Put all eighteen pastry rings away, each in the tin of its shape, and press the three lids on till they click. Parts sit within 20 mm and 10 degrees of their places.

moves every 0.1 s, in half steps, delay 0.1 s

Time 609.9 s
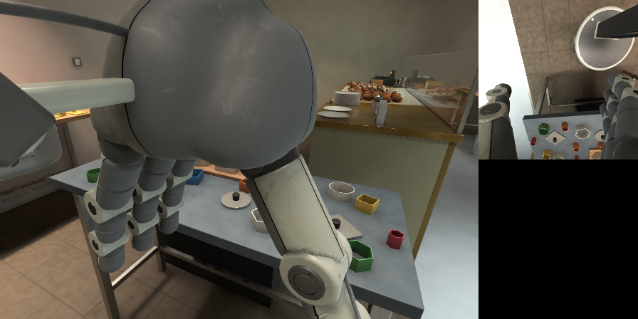C522 R497536284500600500417500556152t500408676i530590678m500590678r470590678e441409342

hold
B503500494
B510500480
B519499462
R502500501 B526499448
B529498441
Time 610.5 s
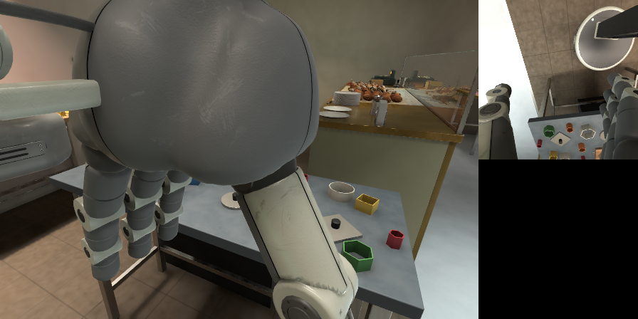C522 R496536279500600500424500565152t500408676i530590678m500590678r470590678e446409342

B529498440
B526499448
B520499462
B511500478
R498500499
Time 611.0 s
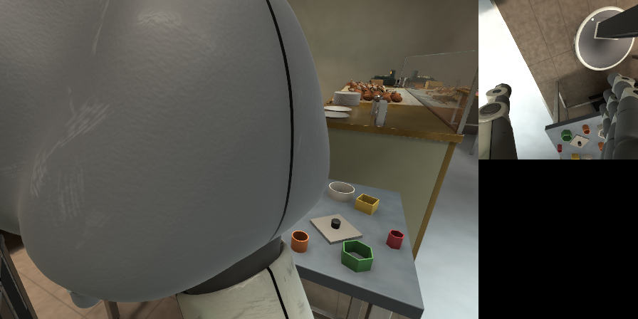C522 R494536270500600500436500577152t500408676i530590678m500590678r470590678e455409340

R498500499
hold
R501500502
hold
hold
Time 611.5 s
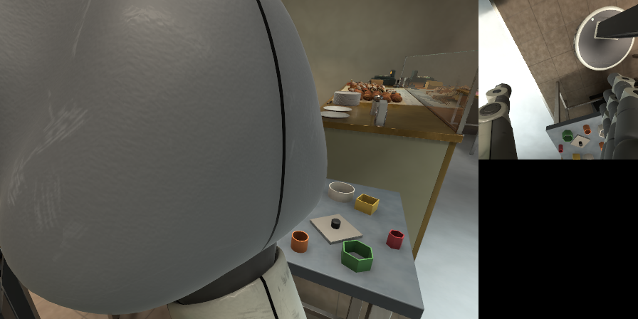C522 R494536270500600500436500577152t500408676i530590678m500590678r470590678e455409341

hold
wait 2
Ri500506497r500506497
Ri500517492r500517492
Ri500522488r500522488
Ri500522487r500522487
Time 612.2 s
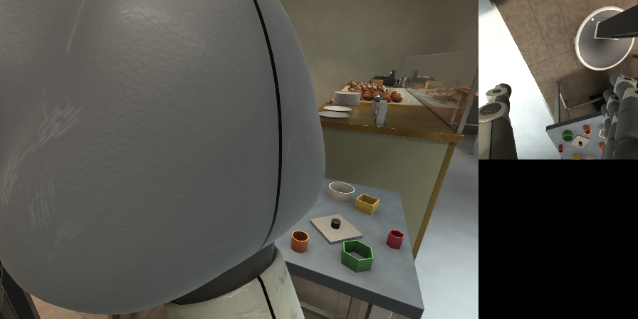C522 R494536270500600500436500577152t500408676i530600674m500590678r470600674e455409341

Ri500518488r500518488
Ri500514489r500514489
hold
hold
R499488502t500504500m500496500
R502478509t500512500m500488500
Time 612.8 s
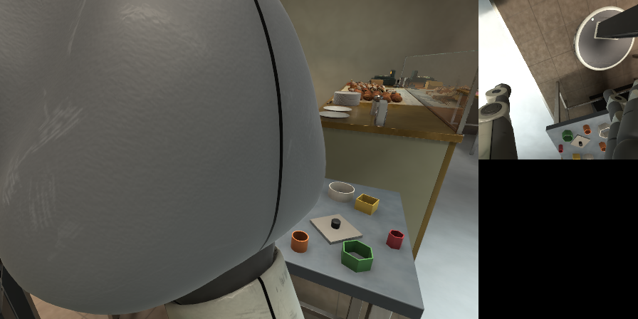C522 R494536270500600500436500577152t500407676i530621660m500590678r470621660e455408341

R506476535500494500500
R512480566500490500500t500510499m500490499
R518490589500486500500t500508499m500490499
R521498600500482500500t500507500m500489500
R522500602499480502500t500507500m500488500
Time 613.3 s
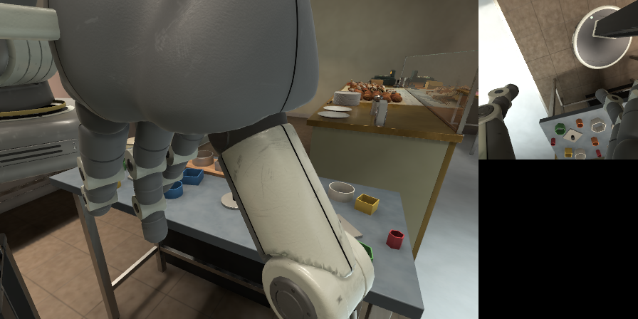C522 R497531286500600500429501571127t500422676i530621660m500572678r470621660e445403349

R522500602500480500500t500507500m500488500
R522500602502478501500t500507500m500489500
R520498602502478501500t500508500m500495500
R520500602502478501500t500508500m500496500
R520500602502476501500t500509500
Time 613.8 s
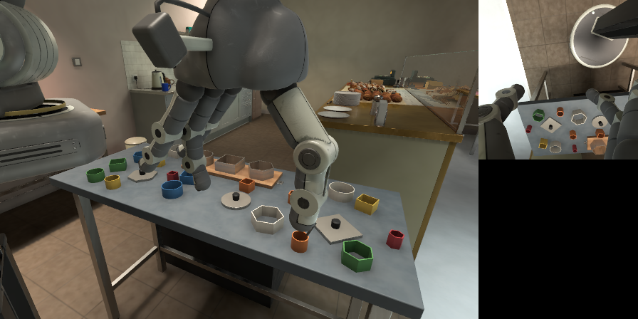C522 R503531314500600499416501555103t500432676i530621660m500558678r470621660e436400355

R522500602502476501500t500503500m500499500
R522502602500476500500t500505500i500502498m500486499r500502498
R522506602500476500500t500501499i500503497m500499500r500503497
R520510602502474501500t500504499
R521516600502474501500t500503500i500505496r500505496
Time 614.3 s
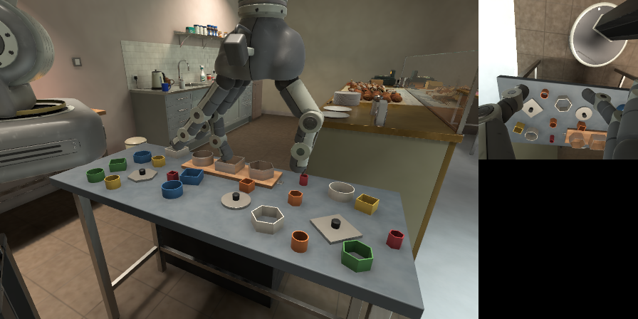C522 R509532343500600499406500534089t500439676i530620661m500551678r470620661e435400361

R521522598502476499500t500503500
R519530597502476499500
R519540593500476500500
R518552587500476500500e541526560
R518562582502476499500e542534577
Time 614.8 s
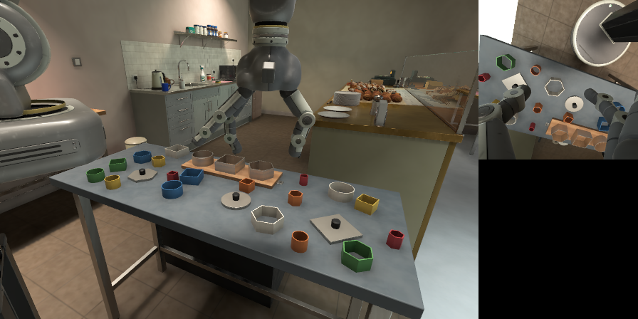C522 R515540370499600499401500511091t500441676i530625657m500555678r470625657e444405373

R516572573502476499500e543542581
R514580560502478499500e547546566
R511590547501478498500e555548547
R510594536501480498500
R507596527502482499500
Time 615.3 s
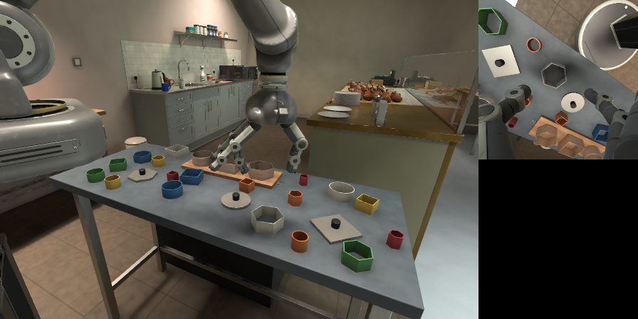C522 R518563387499600499401499489091t500442676i530625657m500555678r470625657e458418391

R504594516502482499500
R502582507502484499500
R501566502502488499500
R502544501501494498500
R501526498501496498500
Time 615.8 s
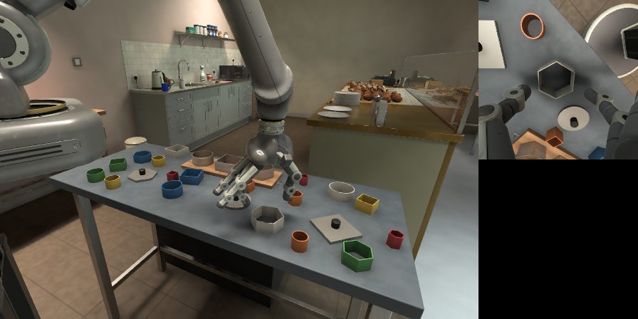C522 R519585391499600500403499475091t500442676i530625657m500555678r470625657e471430394

R500510500
hold
hold
hold
R501510498t500503500m500498500
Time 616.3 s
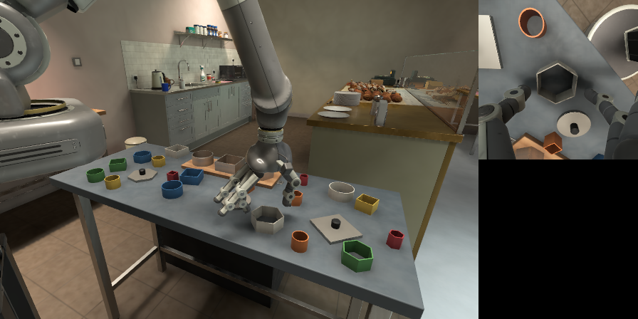C522 R519587391500600500404500474091t500442676i530625657m500555678r470625657e472431393

R502520499t500502500i500498502m500495500r500498502
R502528499499500502500t500502500i500499500m500498500r500499500
R500528500t500503500i500499501m500496500r500499501
R499522502t500502500i500500499m500501500r500500499
R500512500i500504497r500504497
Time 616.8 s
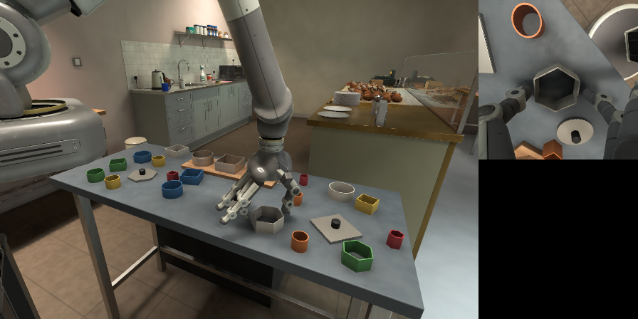C522 R520593391499600500404499473084t500444676i530622659m500552678r470622659e476436394

Rm500501500
Ri500503497r500503497
R500500500i500501499r500501499
hold
Rt500504500m500496500
Rt500505500m500495500
Rt500505500m500495500
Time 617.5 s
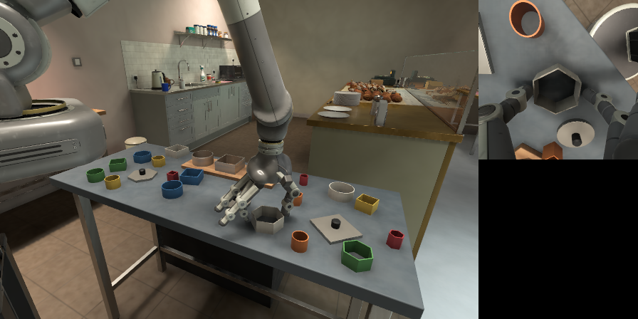C522 R520594391500600500404499474082t500446676i530625657m500551678r470625657e477436394

Rt500505500m500495500
Rt500505500m500496500
Rt500502500i500498502m500496500r500498502
R500498500t500502500i500494505m500495500r500494505
R500488500t500503500i500493506m500494500r500493506
R500474500i500493505r500493505
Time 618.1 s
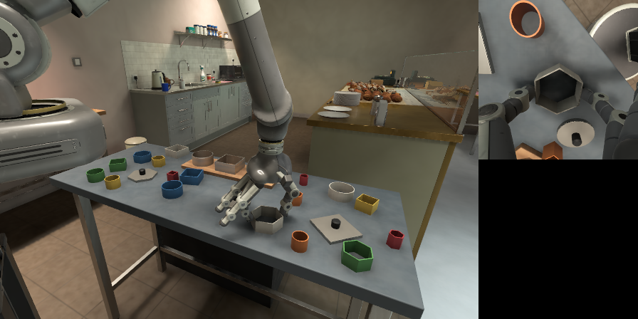C522 R520593391499600500404499474075t500450676i530620661m500547678r470620661e476435394

R501452504500498500500i500493505r500493505e473466494
R500434515500494500500i500494505r500494505
R498432541500484500500i500495504r500495504
R499442568500474500500
R501460588498470499500i500499500r500499500
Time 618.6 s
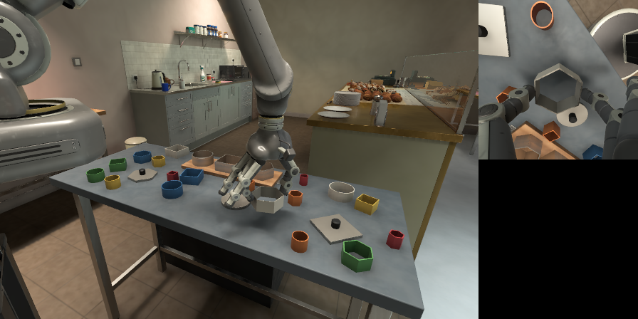C522 R519577399500600500407500463074t500450676i530612667m500547678r470612667e465426395

R504476595498468501500i500499500r500499500
R502490599499466502500
R501496596502466501500
R501500596500466500500
R501500596500464500500e498520529
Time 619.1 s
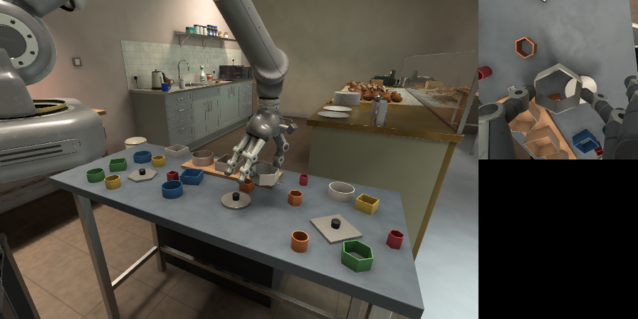C522 R520574426499600499424499435074t500450676i530611667m500547678r470611667e460429406

R500500598502466499500
R503500597502468499500
R502502594500468500500
R500506592500470500500
R500510577502478499500
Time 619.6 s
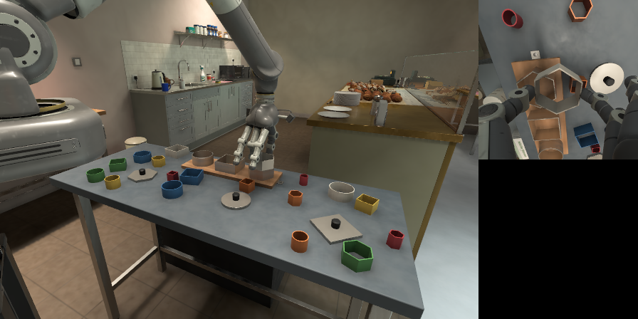C522 R520575452500600499448499415074t500450676i530611667m500547678r470611667e460438415

R502514559502484499500
R501514534502490501500
R499514516502494501500
R501508504
hold
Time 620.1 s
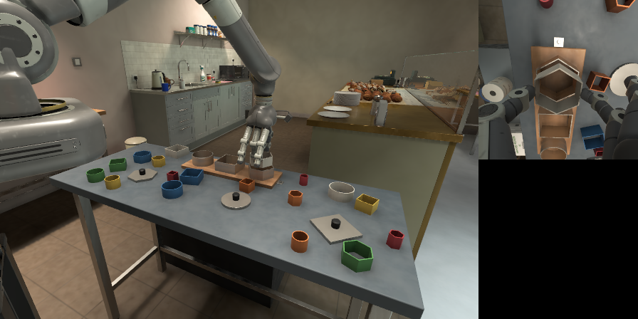C522 R520578462500600500456500410074t500450676i530611667m500547678r470611667e461443419

hold
hold
R502510501
R502522501498498499500
R502530501
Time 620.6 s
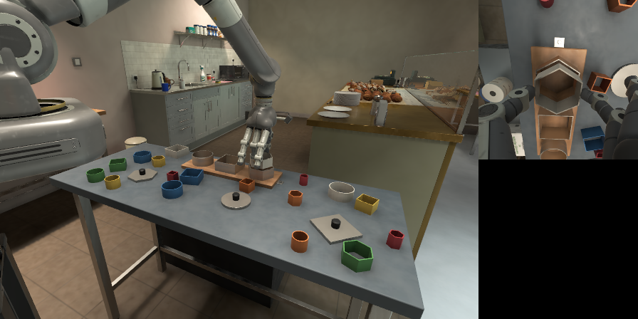C522 R521581461500600499456499410074t500450676i530611667m500547678r470611667e461445419

R501528502
R500522500
R500514500
hold
hold
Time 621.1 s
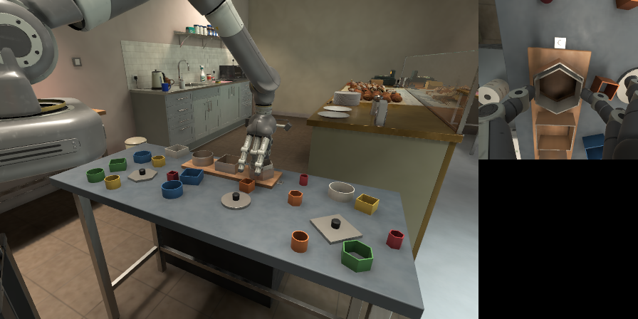C522 R521586462500600499457499410074t500450676i530611667m500547678r470611667e463448421

hold
Rt500503500m500496500
Rt500501500m500499500
Rt500499500m500501500
Rt500498500m500502500
Rt500497500m500503500
Rm500502500
Ri500502498m500502500r500502498
Ri500508494r500508495
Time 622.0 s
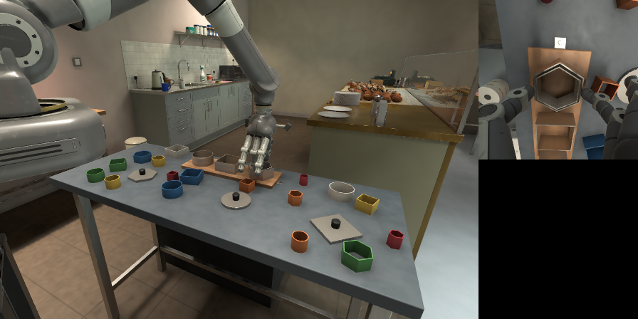C522 R521586462500600499457499410080t500447676i530611667m500550678r470611667e463448421

Ri500510493r500510493
Rr500509493
Ri500507495r500505495
R500498500
R500488500i500503498r500508493
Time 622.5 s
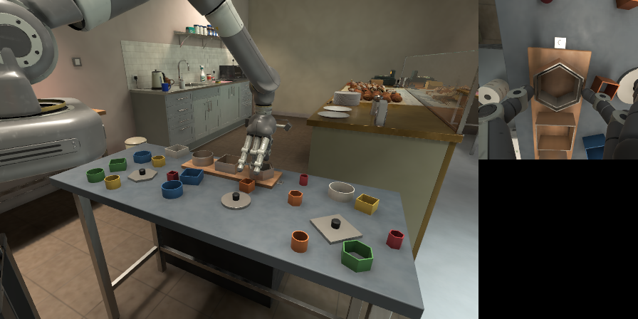C522 R521586462500600499457499410081t500447676i530623659m500551678r470618663e463448421

R494474500500498500500
R468464509500494500500r500505496
R437462521500488500500i500502498r500502498e464460496
R414474529498482501500i500502498
R403488532498478501500
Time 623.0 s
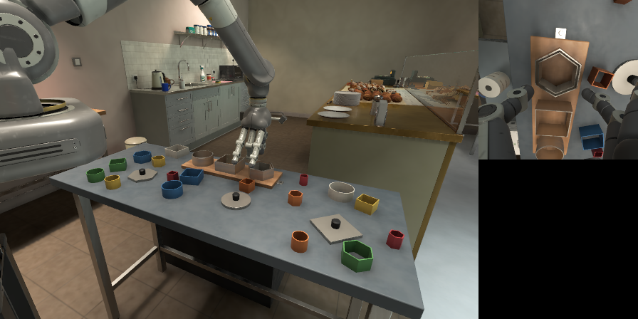C522 R512578465500600499463499407081t500447676i530623659m500551678r470624657e455440420

R396498534498476499500
R396500534498476499500i500503497
R396500534498476501500
R398500535498474501500
R398500535498474499500e453490511
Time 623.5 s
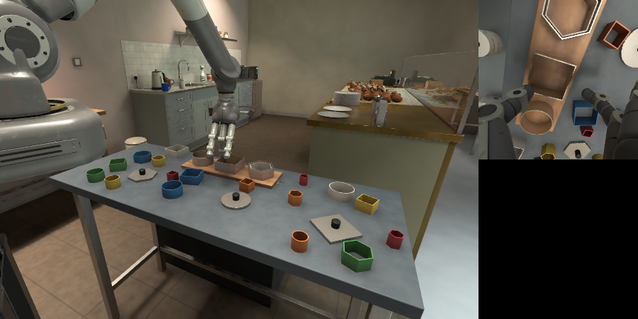C522 R483577474500600497485498401081t500447676i530623659m500551678r470625657e440435424

R396500534498474499500
R396500534498472501500
R396500534498472501500
R398500535498472501500
R396500534498472499500
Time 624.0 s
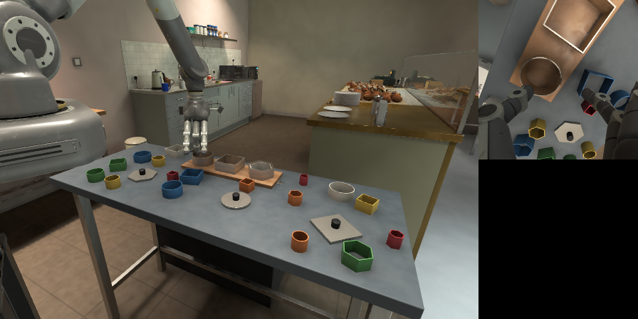C522 R454577484501600496512496401081t500447676i530622659m500551678r470625657e426434428

R396500534500472500500
R396500534499474502500
R398500535498474501500
R398502535498474499500e457514512
R398504535500474500500
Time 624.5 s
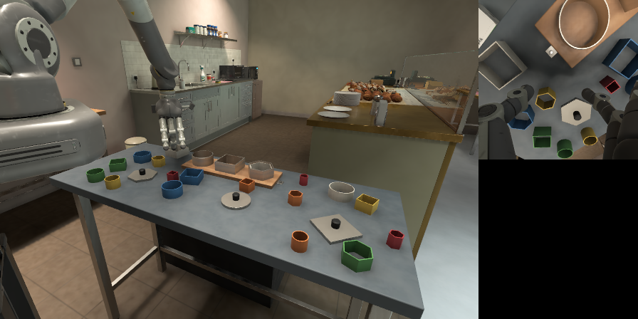C522 R426577494503600494537494407081t500447676i530622659m500551678r470625657e412436431

R397506532500476500500
R401512533500476500500
R403520532498478501500
R423528528499482502500
R444534519500486500500
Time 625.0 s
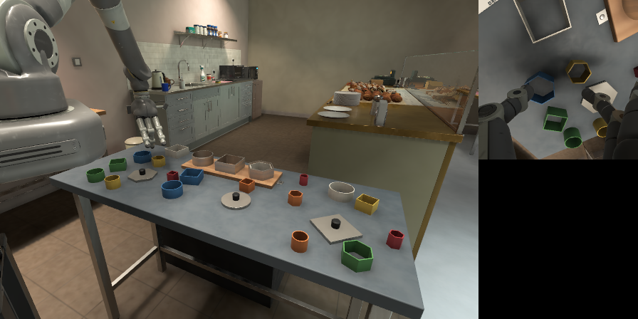C522 R398581503504600494557492418081t500447676i530622659m500551678r470625657e400445436

R471530508500492500500
R487522502502496501500
R498510501
R500504500
hold
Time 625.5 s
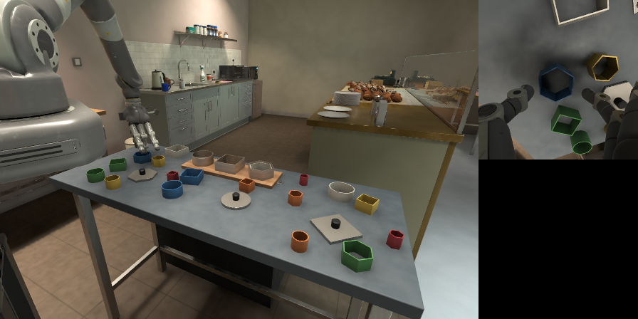C522 R392587505504600494561493421081t500447676i530622659m500551678r470625657e397449438

hold
R502508499t500503500i500502498m500497500
R502518499i500501499m500495500r500498502
R502526501i500502498m500497500r500500499
R500526500t500503500i500502498m500496500r500498501
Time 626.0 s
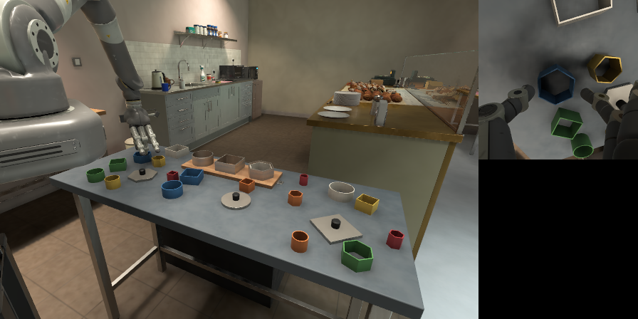C522 R393591505504600494561493421076t500449676i530621660m500548678r470624658e397451440

R500520500t500501500i500504496m500501500r500501499
R501512498
hold
R500500500i500503497
hold
R500500500
Rt500504500i500504496m500496500
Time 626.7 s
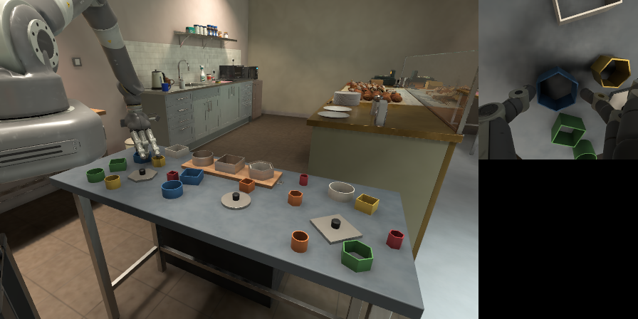C522 R393594505504600494561493421075t500450676i530620661m500548678r470625657e397453441

Rt500505500m500495500
Rt500505500
Rt500505500m500495500
Rt500501500m500499500
Rt500503499i500504497m500495499r500497503
R500498500i500501499r500493506
R500488500i500499501m500494499r500493506
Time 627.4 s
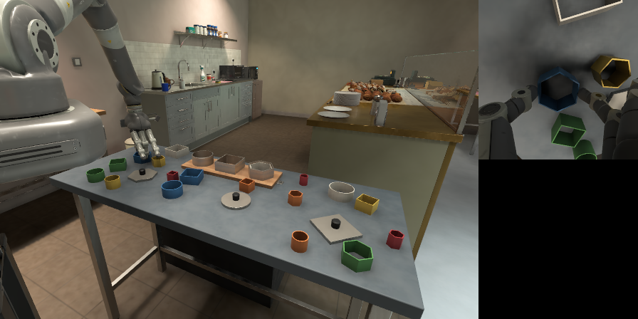C522 R393594505504600494561493421065t500454676i530621661m500543678r470624658e397453441

R502472499t500503500i500497503
R507446496i500496503r500495504
R517426492
R541424487e533444472
R569436477i500496503r500498501e546446472
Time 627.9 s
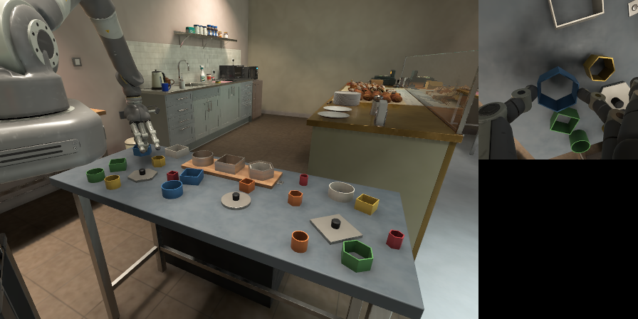C522 R395581504504600495561493421065t500454676i530616664m500542678r470615665e400442435

R588456471
R595472467498502501500i500496503r500498501
R599486467r500497502
R601494467498502499500
R600498465
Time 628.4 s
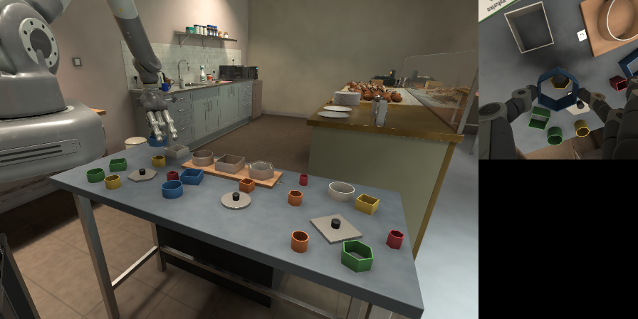C522 R420572495504600494561493421065t500454676i530612667m500542678r470612667e414433429

R600500465500502500500
R601500467
R602500465498502499500
R599500467
R599500467500502500500e557496483
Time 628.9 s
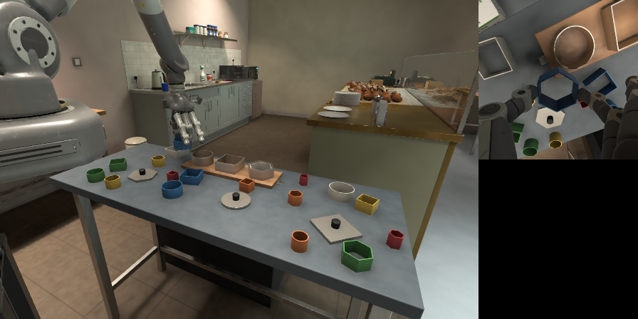C522 R448572486504600494559493420065t500454676i530612667m500542678r470611668e428431425

R602500465e558498481
R602500465501502498500e553502482
R599500467501504498500e551504484
R599498467e551506484
R602498465e551510484
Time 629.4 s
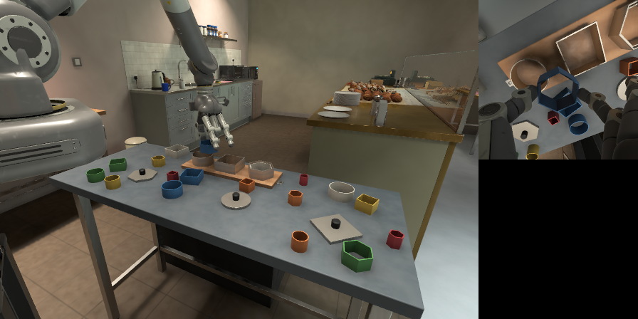C522 R476572477504600494558493419065t500454676i530612667m500542678r470611668e443431420

R602500465500502500500
R599500467
R599502467
R599506467
R595510467500502500500
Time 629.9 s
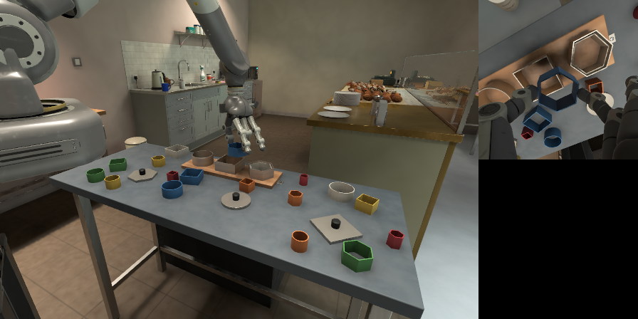C522 R504572467504600494557493418065t500454676i530612667m500542678r470611668e457436416

R579516473
R558522481501502498500
R534522489
R516518496
R504510499
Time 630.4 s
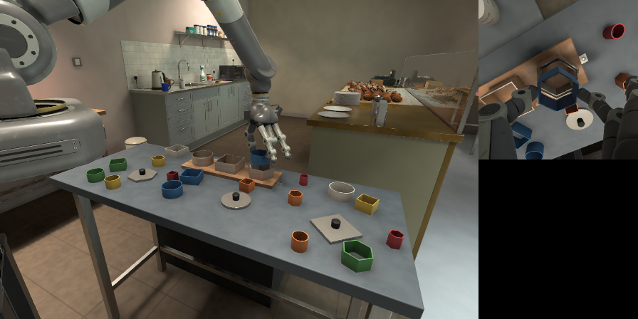C522 R521577462503600494556493417065t500454676i530612667m500542678r470611668e465443415

hold
hold
hold
R498508501
R498518501502500501500
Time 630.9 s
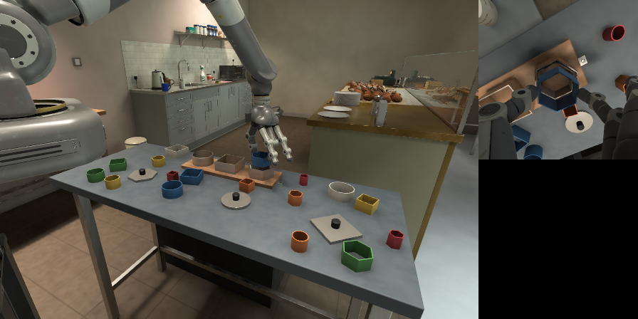C522 R521578462504600494556493417065t500454676i530612667m500542678r470611668e465443415

R499526502
R500528500
R500520500
R500512500
hold
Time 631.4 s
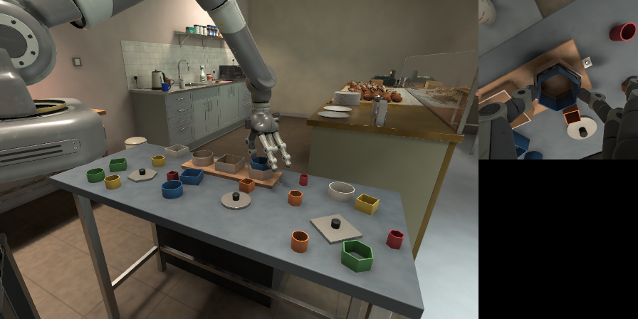C522 R521584462504600495556494417065t500454676i530612667m500542678r470611668e467447416

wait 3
Rt500502500m500498500
Rt500499500m500499500
Rt500498500m500502500
Rt500497500m500503500
hold
Ri500501499m500502500r500501499
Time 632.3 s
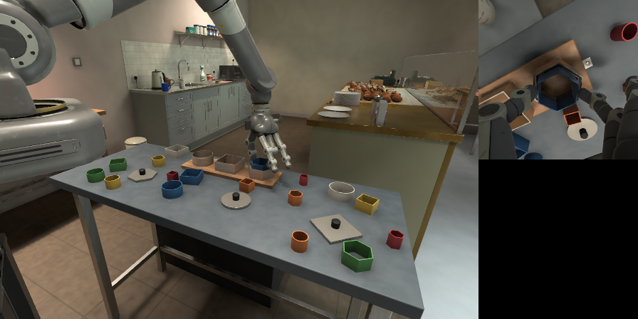C522 R521585462504600495556494417070t500452676i530612667m500545678r470611668e467447416

Ri500506495r500507495
Ri500509493r500510492
Ri500510492r500510492
Rr500508494
Ri500504496r500505496
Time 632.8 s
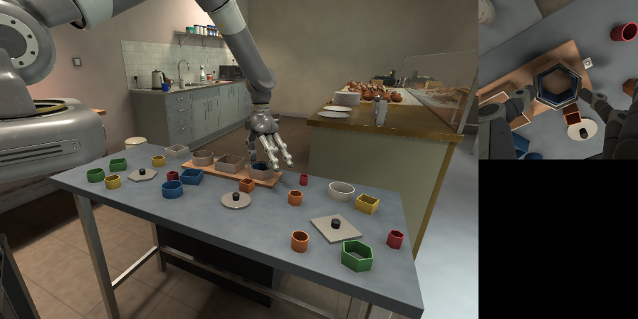C522 R521585462504600495556494417071t500452676i530622659m500546678r470622659e467447416

R501494498
R501480498
R508470479500498500500i500501499r500501499
R521468450501494502500
R535476423501490502500i500501500
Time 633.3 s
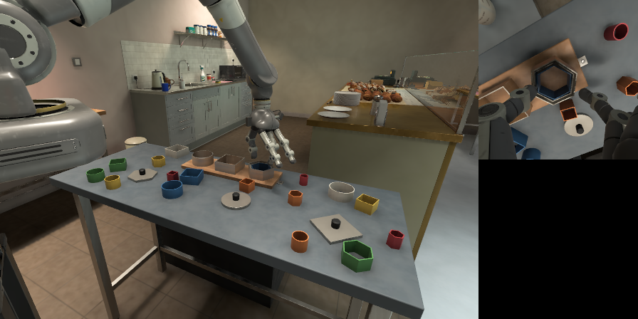C522 R523579457504600495558494418071t500452676i530624657m500546678r470624657e467442412

R542488406501486502500e533474439
R544498400499484502500e538480436
R544500400499484502500
R544500398501482502500
R546498399502482501500
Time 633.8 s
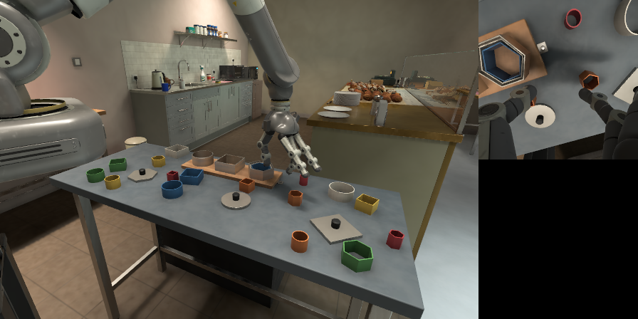C522 R535578430502600497570496428071t500452676i530625657m500546678r470624657e477437395

R546498399502482501500
R544500398499482502500
R544502398499482502500
R544500398501480502500
R544500398501480502500
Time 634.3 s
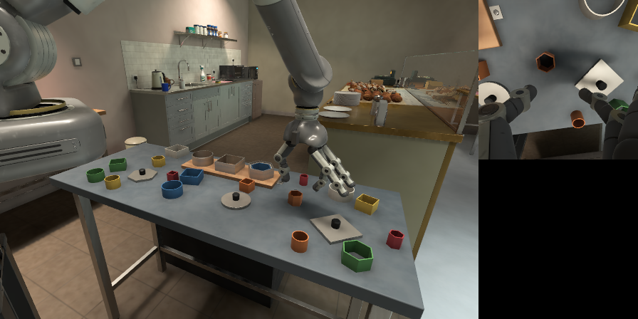C522 R547578402502600498582498442071t500452676i530625657m500546678r470624657e485436377

R544500398501482502500e525510428
R546502401502484501500e523514428
R546504401500484500500e522518431
R544508400500484500500e522524438
R543514404501484502500
